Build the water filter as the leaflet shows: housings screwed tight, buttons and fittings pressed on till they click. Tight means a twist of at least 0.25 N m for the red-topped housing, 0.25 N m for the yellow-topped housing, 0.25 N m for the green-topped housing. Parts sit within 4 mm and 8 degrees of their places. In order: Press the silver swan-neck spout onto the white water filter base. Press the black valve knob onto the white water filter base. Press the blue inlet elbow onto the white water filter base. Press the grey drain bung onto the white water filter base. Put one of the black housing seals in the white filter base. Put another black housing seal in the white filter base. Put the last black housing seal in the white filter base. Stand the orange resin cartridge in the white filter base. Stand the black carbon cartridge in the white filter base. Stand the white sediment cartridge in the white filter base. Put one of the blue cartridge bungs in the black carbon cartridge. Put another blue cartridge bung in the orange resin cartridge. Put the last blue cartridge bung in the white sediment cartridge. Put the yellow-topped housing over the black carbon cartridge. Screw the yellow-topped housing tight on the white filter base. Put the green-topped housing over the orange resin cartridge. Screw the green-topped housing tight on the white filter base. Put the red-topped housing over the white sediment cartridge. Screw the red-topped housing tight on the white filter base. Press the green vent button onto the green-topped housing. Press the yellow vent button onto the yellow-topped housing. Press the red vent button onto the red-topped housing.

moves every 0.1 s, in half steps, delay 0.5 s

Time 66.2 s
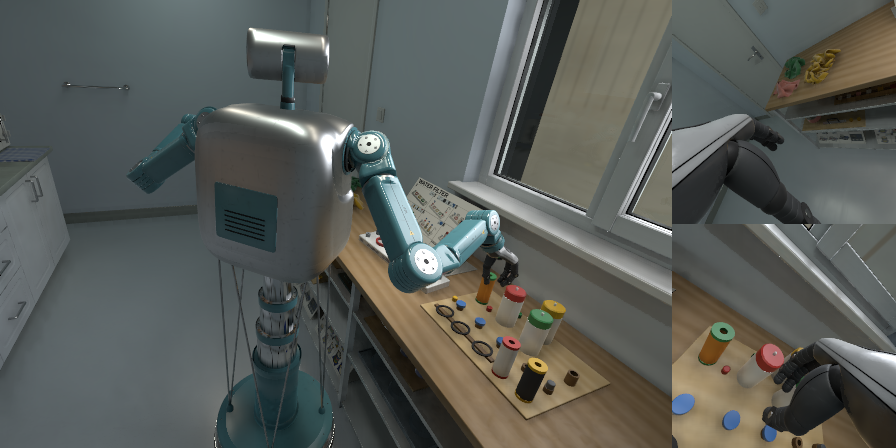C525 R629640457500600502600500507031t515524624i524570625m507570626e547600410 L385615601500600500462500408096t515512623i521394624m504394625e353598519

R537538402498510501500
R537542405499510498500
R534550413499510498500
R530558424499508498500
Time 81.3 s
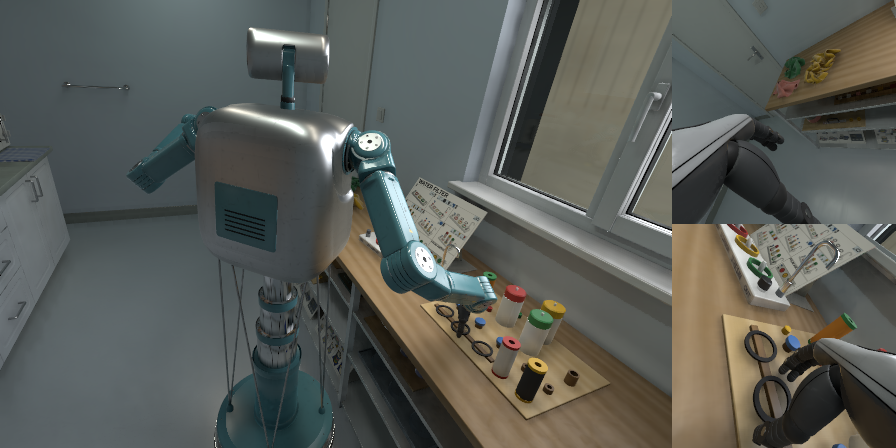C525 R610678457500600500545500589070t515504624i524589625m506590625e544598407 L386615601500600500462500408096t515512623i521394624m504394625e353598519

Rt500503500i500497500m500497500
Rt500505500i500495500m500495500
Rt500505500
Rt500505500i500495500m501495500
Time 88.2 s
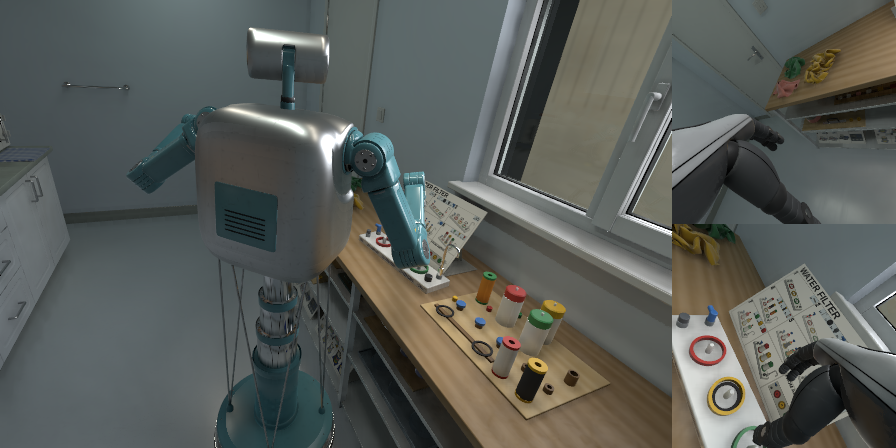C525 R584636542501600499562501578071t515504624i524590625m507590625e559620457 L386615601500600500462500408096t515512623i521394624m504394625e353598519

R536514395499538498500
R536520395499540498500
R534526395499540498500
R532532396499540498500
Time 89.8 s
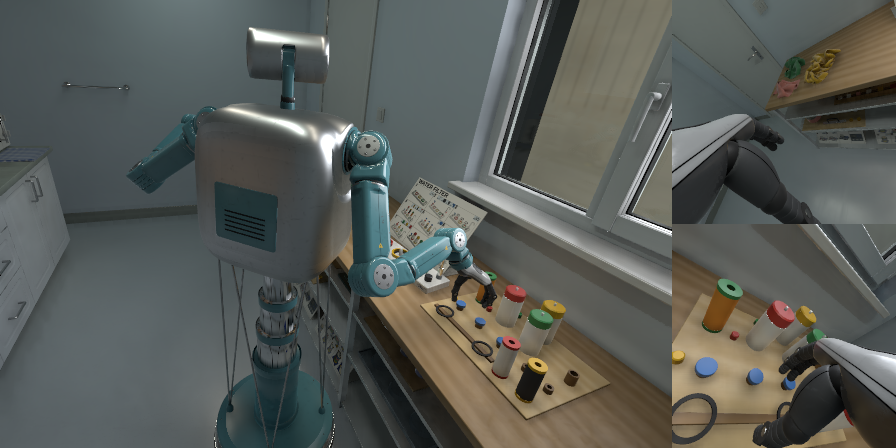C525 R613658454500600500597500477071t515504624i524589625m507590625e529613418 L385615601500600500462500408096t515512623i521394624m504394625e353598519

R502528493
hold
hold
R500500503
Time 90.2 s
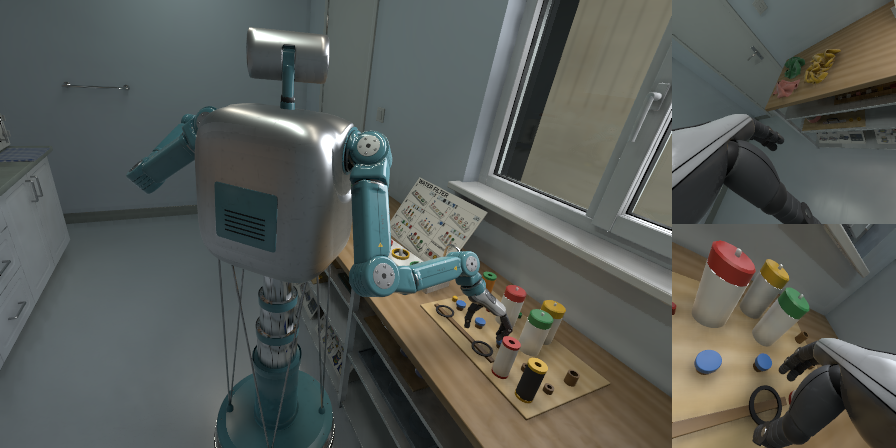C525 R618668438500600500590500457071t515504624i524590625m507590625e529614419 L385615601500600500462500408096t515512623i521394624m504394625e353598519

R500504503
R501514502
R503524500
R501526502
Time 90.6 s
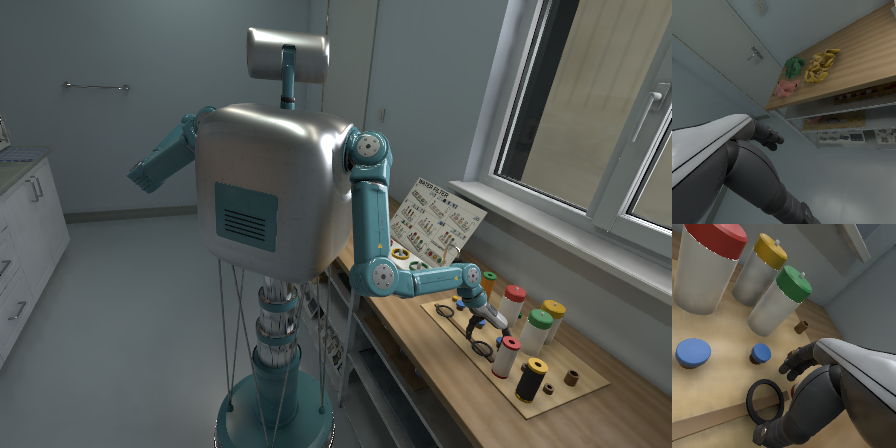C525 R619673436500600500589500455071t515504624i524590625m507590625e529615420 L385615601500600500462500408096t515512623i521394624m504394625e353598519

R501520502500498497500
R500510500
R500504500500500500500
hold
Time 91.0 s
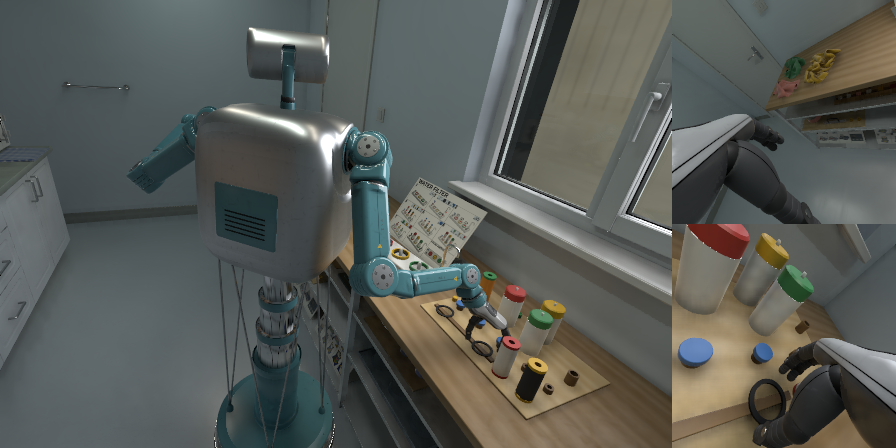C525 R619675437500600500589500455071t515504624i524590625m507590625e529616422 L385615601500600500462500408096t515512623i521394624m504394625e353598519

R500500500
Rt500504500i500496500m500497500
Rt500506500i500494500m500495500
Ri500494500m500495500
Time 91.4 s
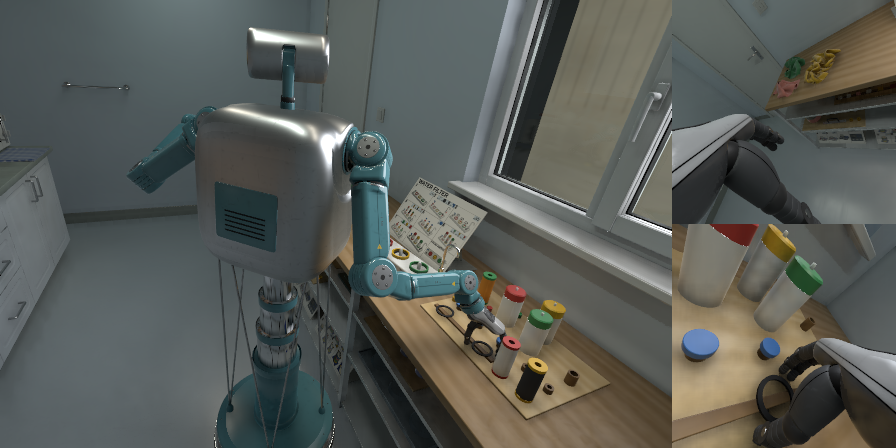C525 R619679437501600500590499456071t515504624i524590625m507590625e529616423 L385615601500600500462500408096t515512623i521394624m504394625e353598519

Rt500505500i500494500m500495500
Rt500505500i500494500m500495500
Ri500495500m500495500
Rt500499500i499500500m500495500
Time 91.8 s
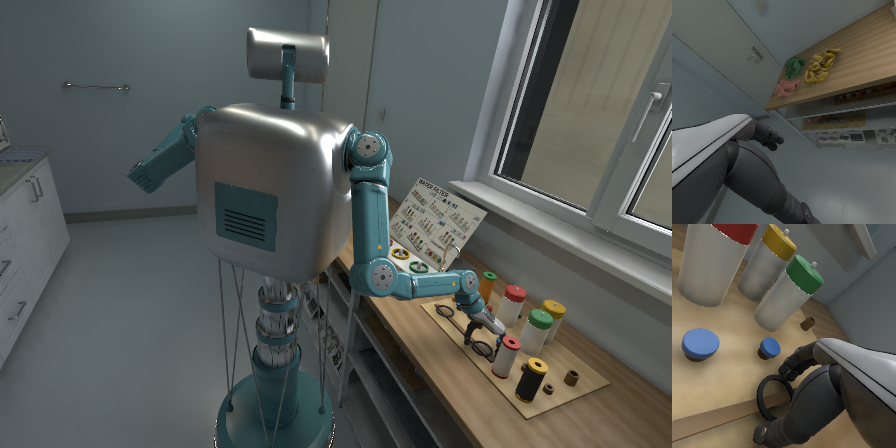C525 R619679437500600500589500455065t515507624i524586625m507588625e529616423 L385615601500600500462500408096t515512623i521394624m504394625e353598519

Rt500499500i499500500m500500501
Rt500505500i499498500m500499500
Rt500510499i500496500m500498499
Rm500497499
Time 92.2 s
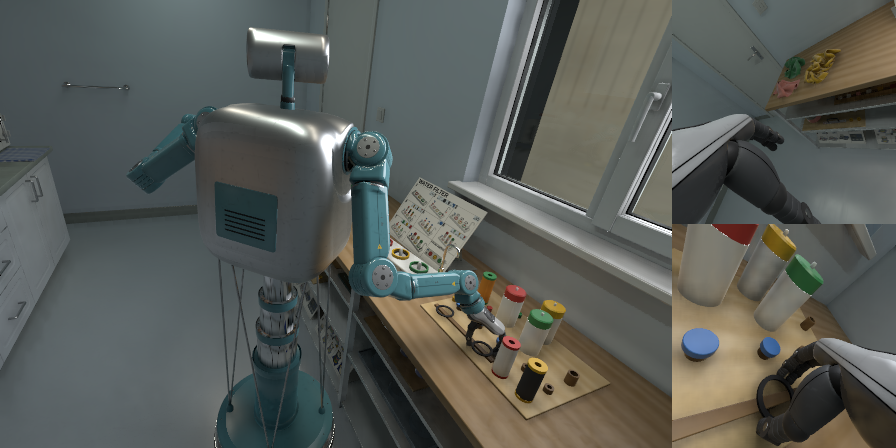C525 R619679437500600500589500455055t515511624i524580625m507582625e529616423 L385615601500600500462500408096t515512623i521394624m504394625e353598519

Ri500495500m500496499
R500496500
R500478506500498500500m500495500
R500458516500496500500
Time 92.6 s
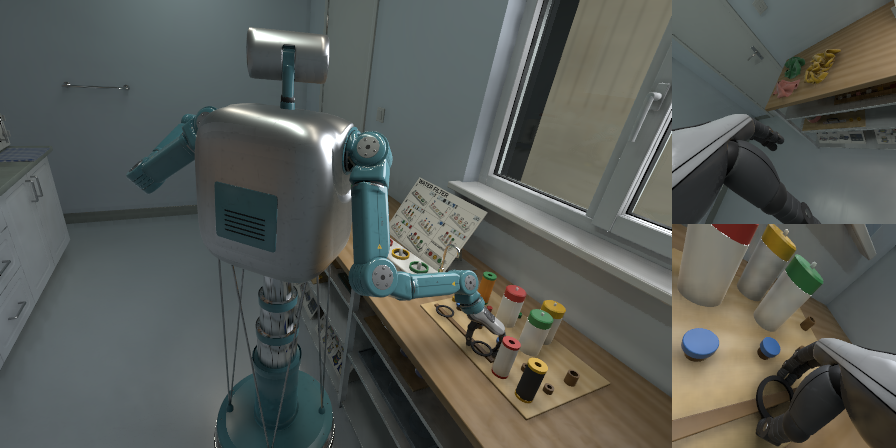C525 R619679437500600500589500455054t515512624i523580625m507581625e529616423 L385615601500600500462500408096t515512623i521394624m504394625e353598519

R498442538500492500500
R495436559500486500500e512492490
R494432573500482500500
R492432580500480500500
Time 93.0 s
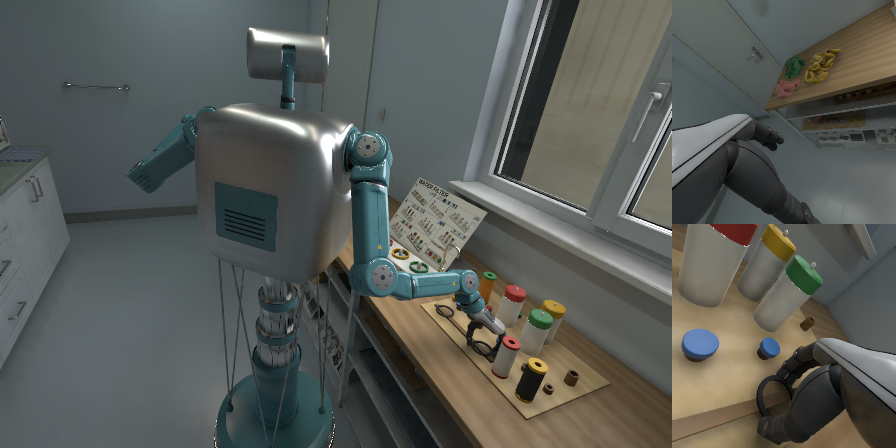C525 R619677437500600500590500456053t515512624i524579625m507581625e529616422 L386615601500600500462500408096t515512623i521394624m504394625e353598519

R493432585501478502500
R493434585501478502500
R493434585500480500500
R493434585500480500500t501508500e555498518
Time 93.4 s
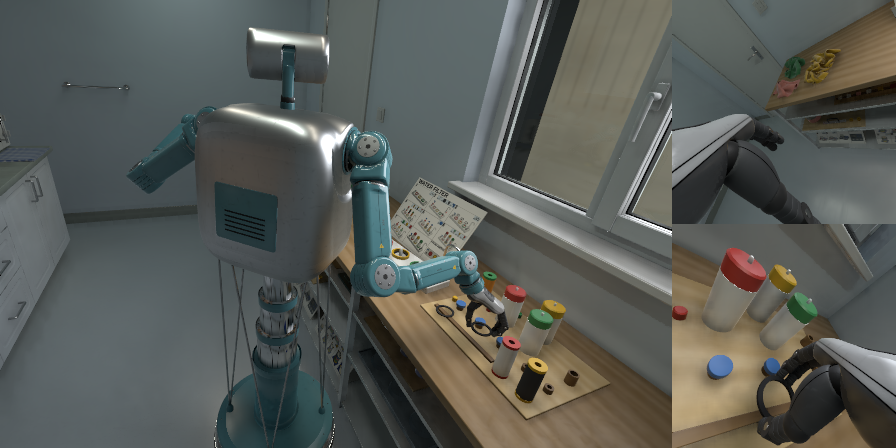C525 R618664448501600500593499464053t515512624i524579625m507580626e531615420 L385615601500600500462500408096t515512623i521394624m504394625e353598519

R490436587501478502500
R486442591501476502500
R480450593500476500500
R474458596500476500500
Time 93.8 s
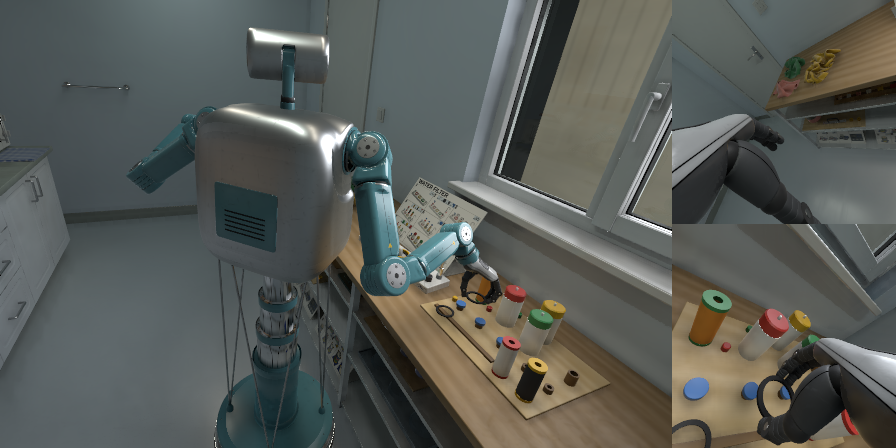C525 R617649467501600500598499479053t515512624i524579625m507580626e538615423 L385615601500600500462500408096t515512623i521394624m504394625e353598519

R468466598501474502500
R463474598500474503500
R457484597500474500500e540500553
R454490597500474500500
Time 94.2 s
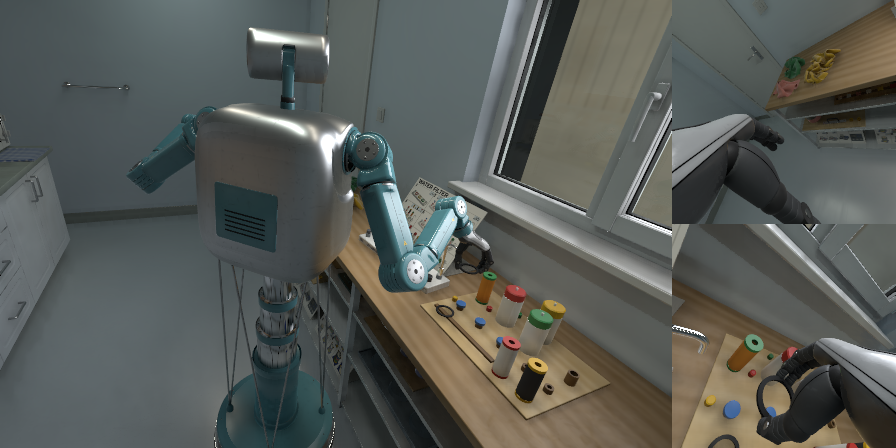C525 R614637486501600500600499496053t515512624i524579625m507580626e551615430 L386615601500600500462500408096t515512623i521394624m504394625e353598519

R454492597501472502500
R456494596501474502500
R461498581501478502500
R470510563501482502500
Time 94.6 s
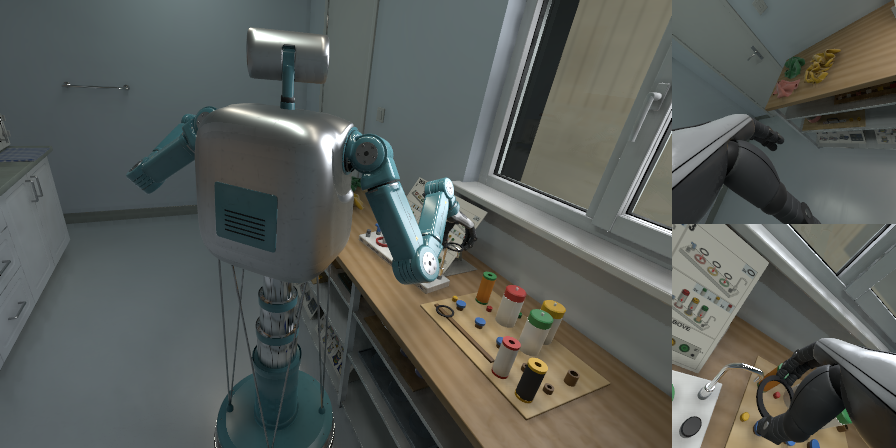C525 R606631507501600500599499515053t515512624i524579625m507580626e560616441 L386615601500600500462500408096t515512623i521394624m504394625e353598519

R480540541501488502500
R488570523503492500500
R493594511
R495604507
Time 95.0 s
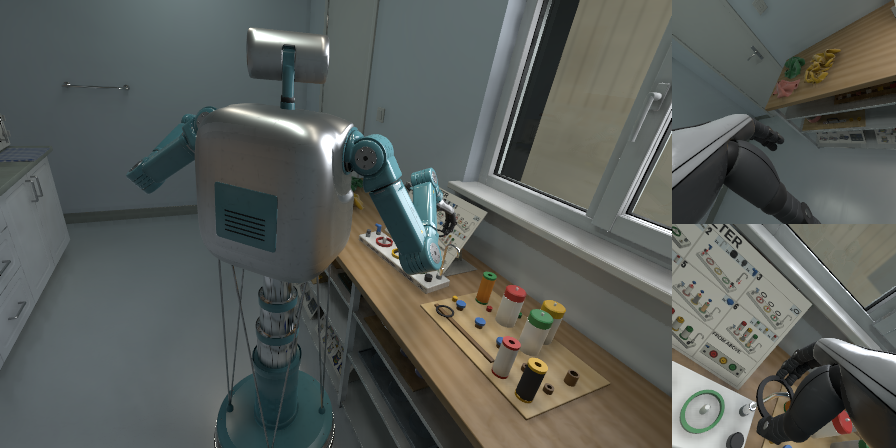C525 R597630527500600500594500533053t515512624i524579625m507580626e565616455 L385615601500600500462500408096t515512623i521394624m504394625e353598519

R498604504e475510480
R498598501500498500500
R500584500
R500568500
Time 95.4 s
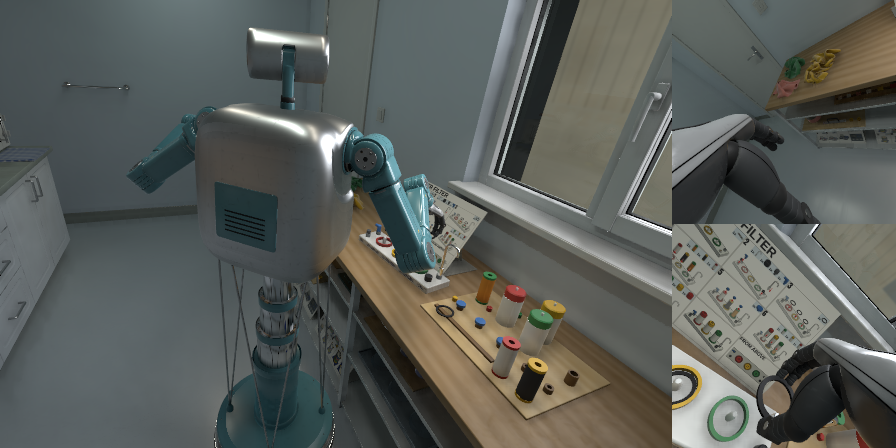C525 R593643533500600500592500539053t515512624i524579625m507580626e560619455 L386615601500600500462500408096t515512623i521394624m504394625e353598519

R499538498
R500512500
hold
R500500500
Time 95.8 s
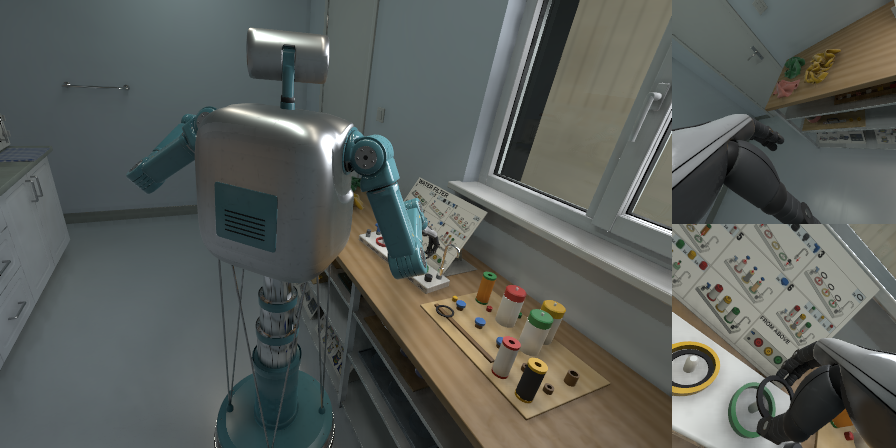C525 R593664534500600500592500540053t515512624i524579625m507580626e555621452 L386615601500600500462500408096t515512623i521394624m504394625e353598519

hold
R500506503502500499500
R501512504503500500500
R500514503
R500510500
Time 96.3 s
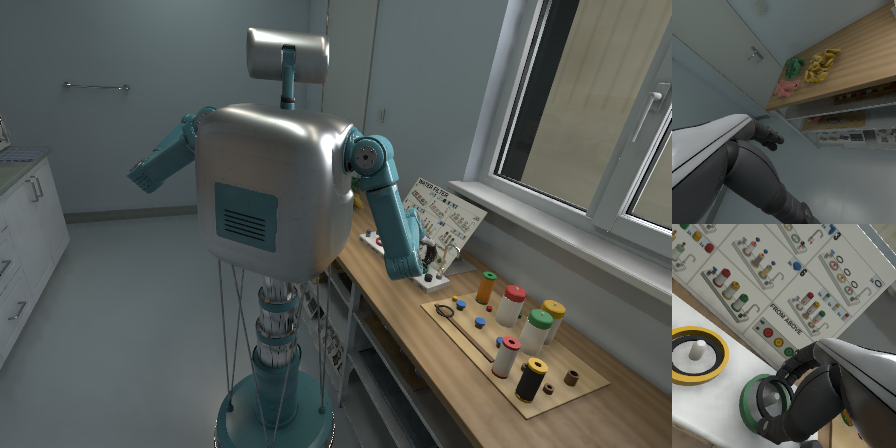C525 R593669534500600500592500540053t515512624i524579625m507580626e554622452 L385615601500600500462500408096t515512623i521394624m504394625e353598519

Rt502509499m500497499
hold
hold
R500502500t500504500i499498500m500498500
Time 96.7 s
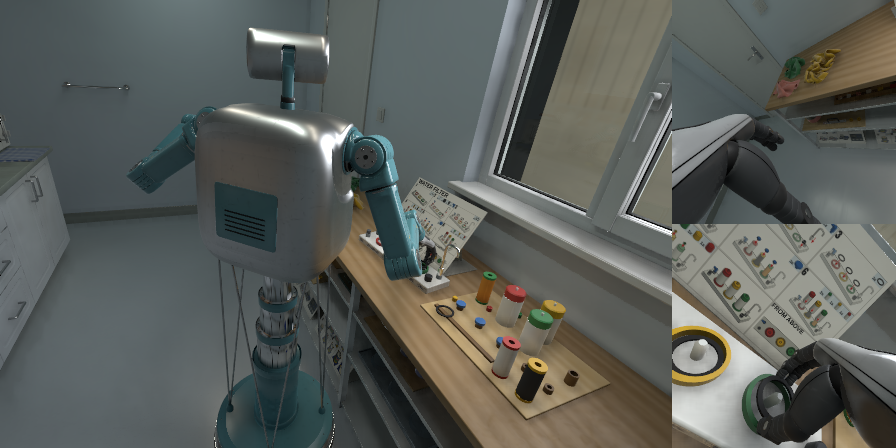C525 R593671534500600501592500540053t515512624i524579625m507580626e553622452 L385615601500600500462500408096t515512623i521394624m504394625e353598519

R500502500500502500500t499500500i500499500m500500501
Rt499499500i500501500m500501500
Rt499498500i500502500m500502500
Rt500498500i500503500m500503500
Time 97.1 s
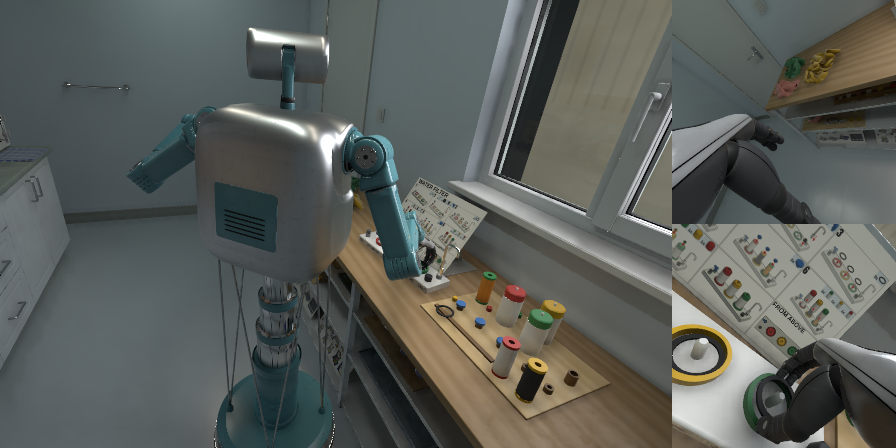C525 R593671534500600502592499540053t517512624i524579625m507580625e553622452 L385615601500600500462500408096t515512623i521394624m504394625e353598519

R500498500t500497500i500503500m500504500
R500478500t500493500i500508500m500510501
R502452499t499495500m500509500
R503428495m500505500
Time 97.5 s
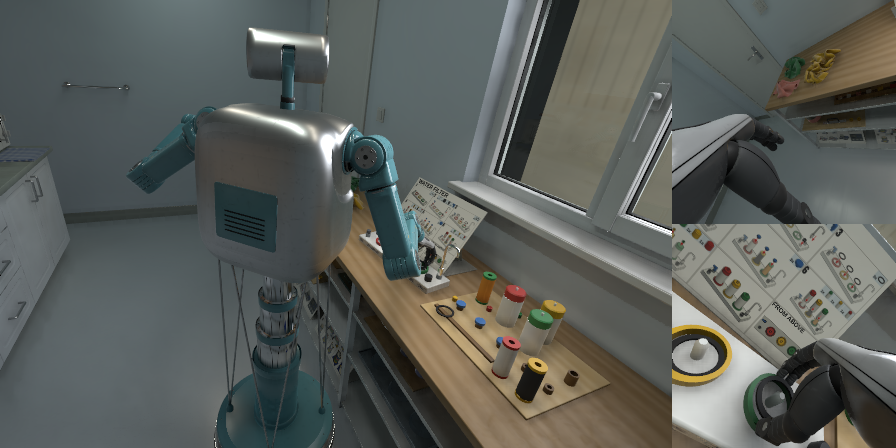C525 R593671534500600502592499539056t516510624i524580626m507581625e553622452 L385615601500600500462500408096t515512623i521394624m504394625e353598519

R505414490500502500500e526486496
R511404482500506500500m500499500
R518402474498510501500
R527408461498514501500t500501500
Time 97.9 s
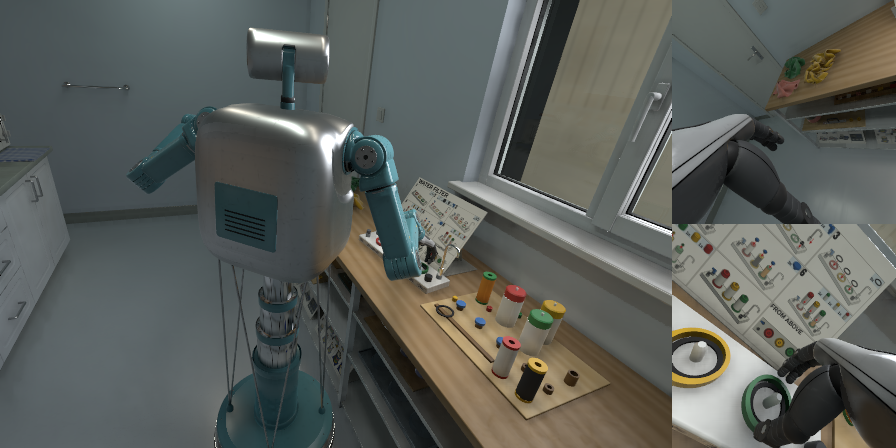C525 R593666534500600502592499539069t516504624i524588626m507589626e554622452 L386615601500600500462500408096t515512623i521394624m504394625e353598519

R535416449498520501500
R543432437498524501500
R549444429497526500500
R550452426497528500500
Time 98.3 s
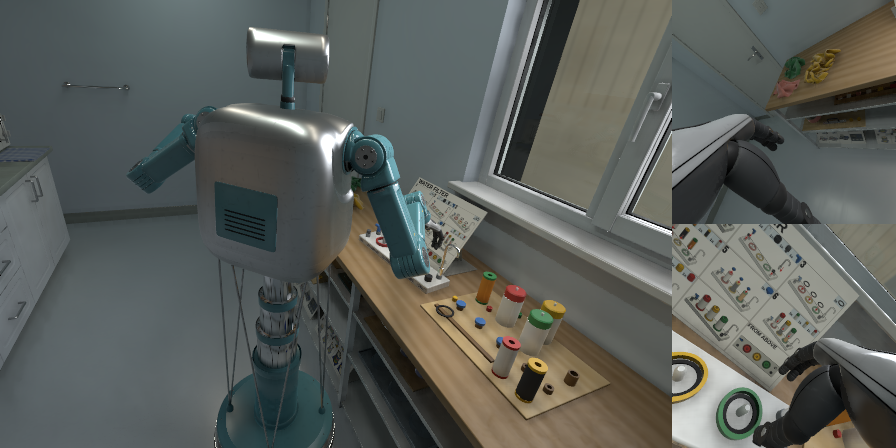C525 R595647530500600502594499535071t515503624i524589626m507590625e559619451 L386615601500600500462500408096t515512623i521394624m504394625e353598519

R545464430500528500500
R526500435500524500500e491496465
R503540442497520500500
R490568443497520500500
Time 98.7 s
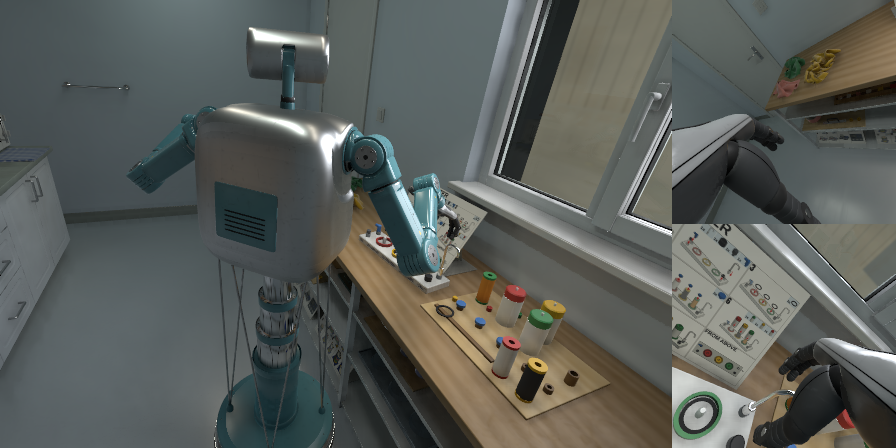C525 R604631517500600501598500520070t515504624i524589626m507590625e563616449 L385615601500600500462500408096t515512623i521394624m504394625e353598519

R488580439499520498500
R486584438499520498500
R484586438500520500500
R484586438500520500500e435500461
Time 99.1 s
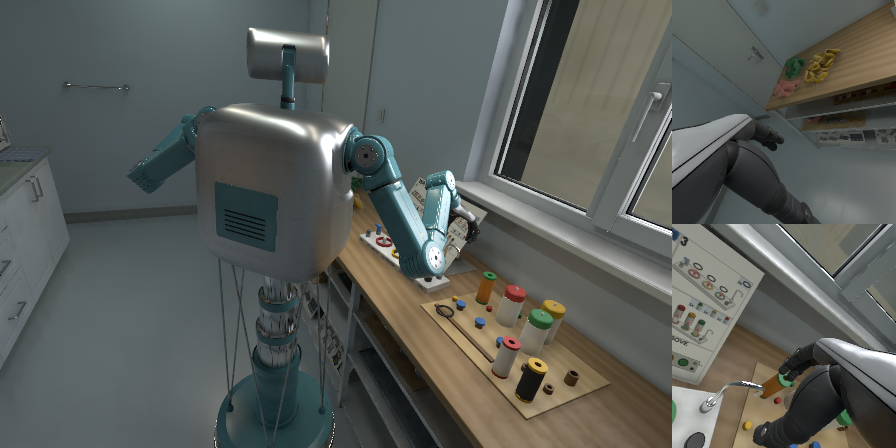C525 R609631503500600501600500502070t515504624i524589626m507590625e561615442 L386615601500600500462500408096t515512623i521394624m504394625e353599519

R483586441500520500500e441498469
R484584445500518500500e446500477
R487578451500516500500e454500487
R490566467500512500500e469502495
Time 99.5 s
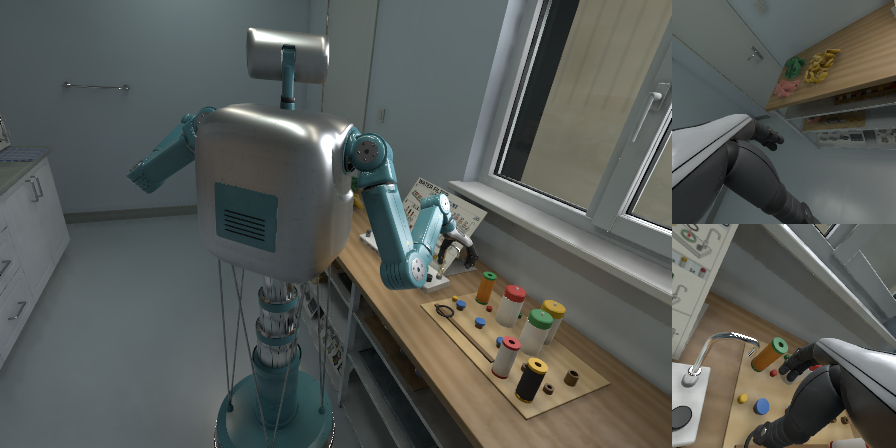C525 R606648490500600500599500487070t515504624i524589626m507590625e546618432 L385615601500600500462500408096t515512623i521394624m504394625e353598519

R494554484
R498532494
hold
hold
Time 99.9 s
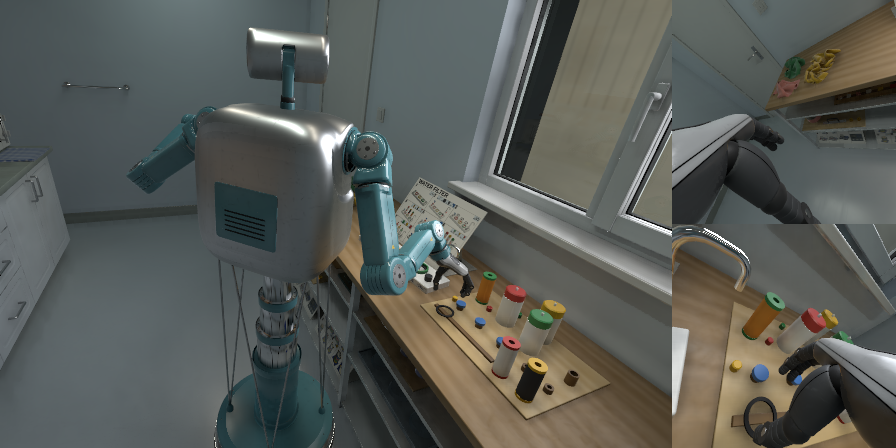C525 R603666478500600500596500473070t515504624i524589626m507590625e534618426 L385615601500600500462500408096t515512623i521394624m504394625e353598519

hold
hold
R501514502
R503526500499500498500
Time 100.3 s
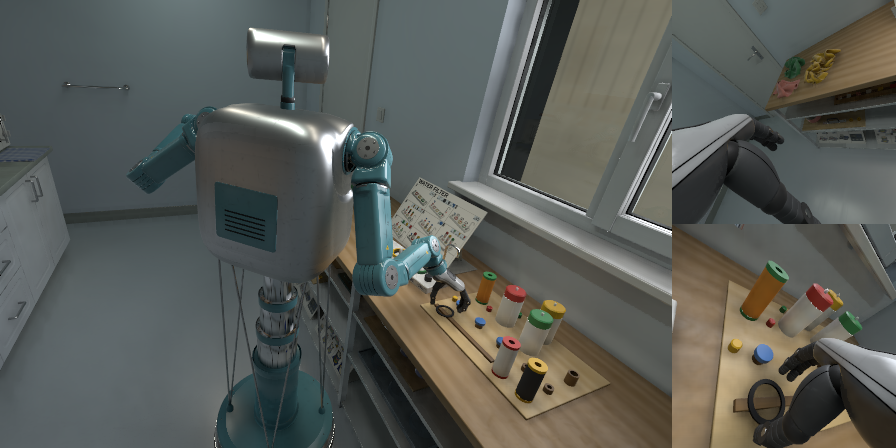C525 R603673476500600500596500471070t515504624i524589626m507590625e532618426 L385615601500600500462500408096t515512623i521394624m504394625e353598519

R503526500
R503520500
hold
hold
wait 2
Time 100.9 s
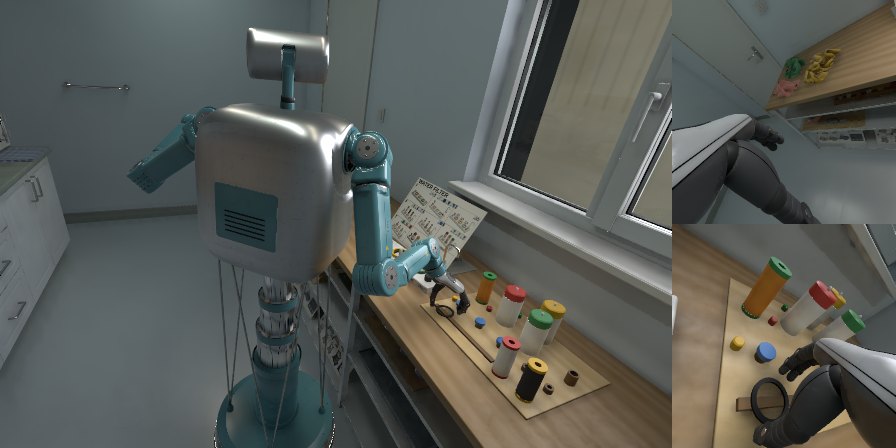C525 R603677476500600500596500471070t515504624i524589626m507590625e532619428 L385615601500600500462500408096t515512623i521394624m504394625e353598519

Rt500503500i500498500m500497500
Rt500505500i500496500m500495500
Rt500505500i500496500m500495500
Rt500505500i500496500m500495500
Rt500505500i500496500m500495500
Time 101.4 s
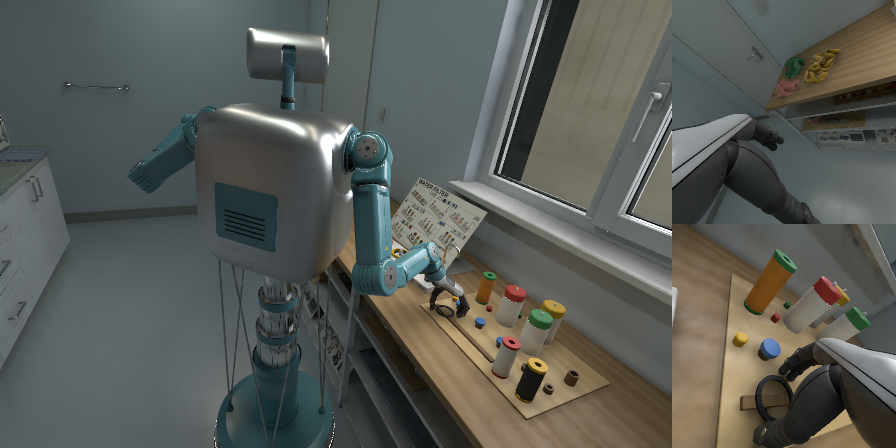C525 R603679476500600500596500471069t515505624i524589626m507589625e531619428 L385615601500600500462500408096t515512623i521394624m504394625e353598519

Rt500505500i500496500m500495500
Rt500504500i500495500m500495500
Rt500499500i500495500m499500500
Rt500502500i500500499m500499500
Rt500507500i500499500m500498500
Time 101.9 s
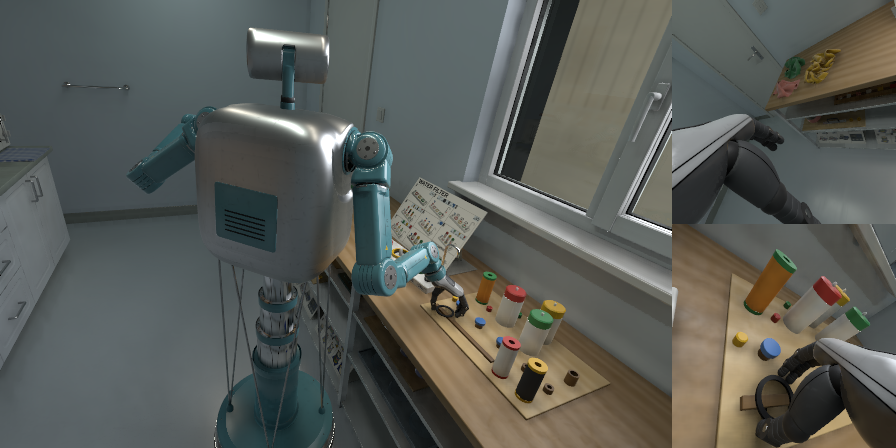C525 R603679476500600500596500471057t515511624i524584626m507583625e531619428 L385615601500600500462500408096t515512623i521394624m504394625e353598519

R498498501t500510499i500498500m500496499
R497480505498498501500
R495460515498496501500i499495500m500494499
R489448536500490500500
R480442557500482500500t501508500e518500506
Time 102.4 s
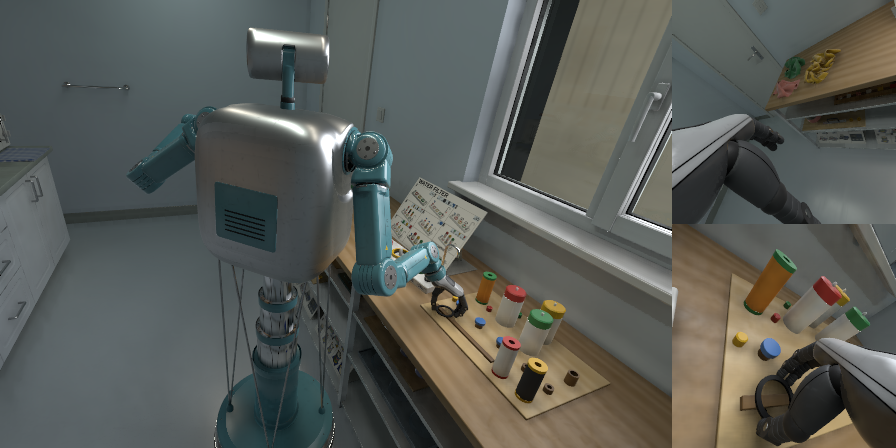C525 R603679476500600500596500471055t515511624i524581625m506581626e531619428 L385615601500600500462500408096t515512623i521394624m504394625e353598519

R475442572500476500500m500496499e527502513
R471442580500472500500
R469442584500472500500
R471442586500472500500
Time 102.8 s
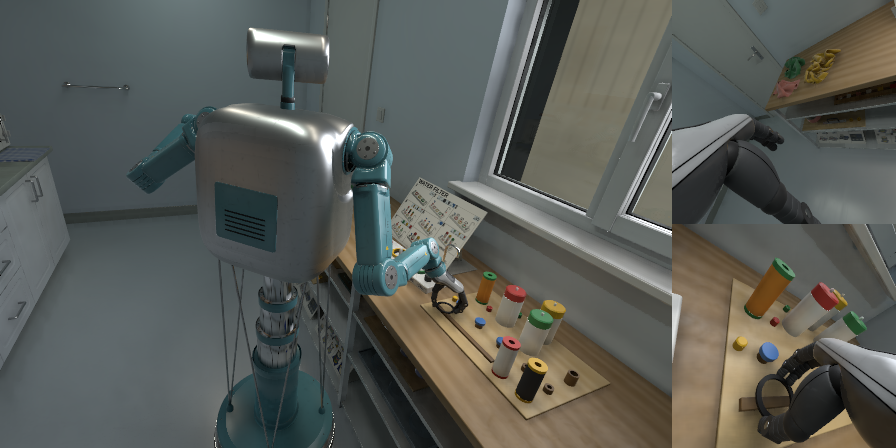C525 R602673478500600499596500473053t515513624i524581626m506580625e532619428 L385615601500600500462500408096t515512623i521394624m504394625e353598519

R472442584500472503500
R471444583500472503500
R469450587501470502500e542506559
R467456591500470500500
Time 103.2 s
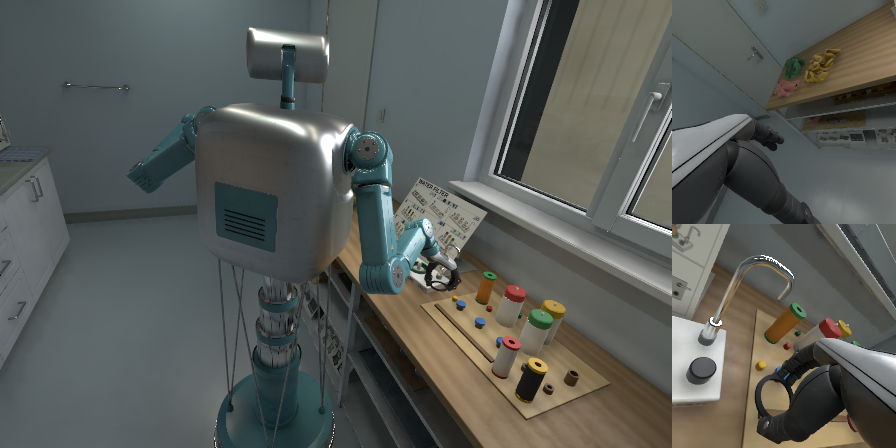C525 R597661494501600499600499491053t515512625i523581626m506580625e538621433 L386615601500600500462500408096t515512623i521394624m504394625e353598519

R467468594500468500500
R464482597501468502500
R464500599501468502500
R466514598501466502500
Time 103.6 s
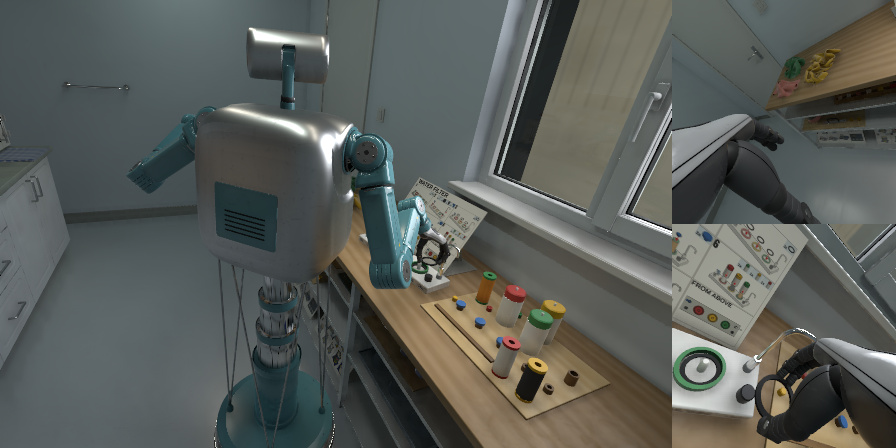C525 R590648512500600499599500512053t515512625i523581626m506580625e546623444 L386615601500600500462500408096t515512623i521394624m504394625e353598519

R466528595501468502500
R466536592501470502500
R466544590501470502500
R466546590503468500500
